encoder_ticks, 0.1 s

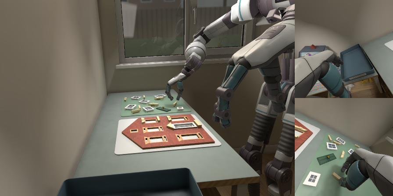R joints 18 75 -53 128 11 -72 100, 429 -396 62, 1 0 -100, 84 -54 1, 20, tips 21 37 153, 30 78 155, 6 78 154. L joints 32 58 -15 102 52 -73 19, 672 483 282, 0 0 -100, -100 0 0, 119, tips 21 13 152, 30 -130 154, 6 -130 154. Torso joints 569. Base. Camera 977 780 418, -28 -92 -26, -95 30 -5
2255,2898,1446,3505,2179,1229,3185,20,21,37,153,30,78,155,6,78,154,2413,2710,1878,3211,2638,1215,2265,119,21,13,152,30,-130,154,6,-130,154,569,0,0,2048

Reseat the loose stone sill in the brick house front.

2260,2872,1448,3500,2183,1167,3220,19,21,38,153,30,78,155,6,79,155,2412,2710,1878,3211,2638,1215,2265,119,21,13,152,30,-130,154,6,-130,154,569,0,0,2048
